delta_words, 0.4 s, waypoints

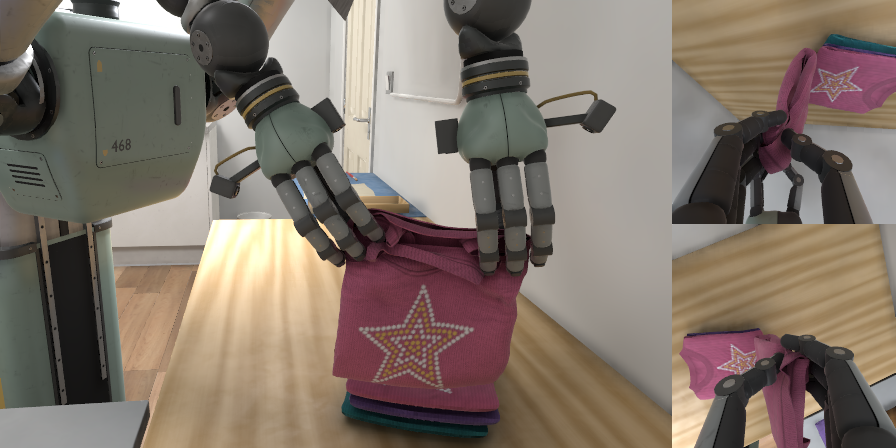R 169 153 466, 15 97 -17, -18 -15 -97, 4, tips 0 -5 142, 23 6 144, 0 17 148, -23 12 146. L 22 153 495, 55 80 -23, 18 16 97, 5, tips 0 5 142, 23 -6 144, 0 -17 148, -23 -7 145. Base. Camera 398, 1 27 96, 100 -3 0

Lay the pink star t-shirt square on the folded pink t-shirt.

R down 3 near 12 tipnear 5 tipleft 2 close 4t500508497i500500500m500488496r500494498 L down 4 near 13 tipnear 5 tipleft 1 close 5t500492496i500501500m500512495r500502499 B500500500
